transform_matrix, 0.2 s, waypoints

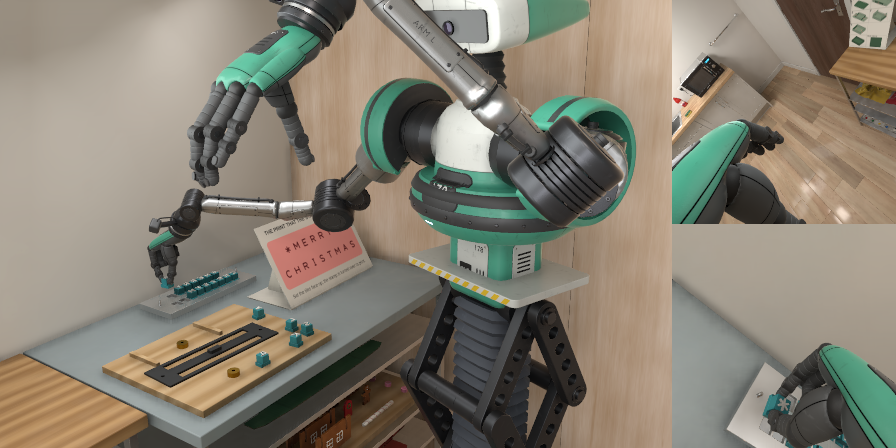R 361 -721 96, 0 1 -100, 39 -92 -1, 5, tips 15 32 124, 16 59 126, 7 45 63, -10 43 56, -22 42 51. L 562 248 575, 0 0 -100, -100 0 0, 96, tips 15 12 123, 21 -106 124, 4 -106 125, -13 -107 122, -28 -104 102. Base. Camera 875 902 728, -51 -81 -29, -84 54 -3
right matrix: 0.921 0.389 -0.003 0.361 0.389 -0.921 0.014 -0.721 0.003 -0.014 -1.000 0.096; gripper: 0.005; thumb: 0.015 0.032 0.124; index: 0.016 0.059 0.126; middle: 0.007 0.045 0.063; ring: -0.010 0.043 0.056; little: -0.022 0.042 0.051
left matrix: 0.001 -1.000 -0.002 0.562 -1.000 -0.001 -0.003 0.248 0.003 0.002 -1.000 0.575; gripper: 0.096; thumb: 0.015 0.012 0.123; index: 0.021 -0.106 0.124; middle: 0.004 -0.106 0.125; ring: -0.013 -0.107 0.122; little: -0.028 -0.104 0.102
base: 0.000 0.000 0.000

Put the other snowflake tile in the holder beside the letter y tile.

right matrix: 0.930 0.366 -0.001 0.343 0.366 -0.930 0.003 -0.759 0.000 -0.003 -1.000 0.089; gripper: 0.000; thumb: 0.017 0.048 0.119; index: 0.019 0.042 0.119; middle: 0.007 0.044 0.063; little: -0.021 0.042 0.051
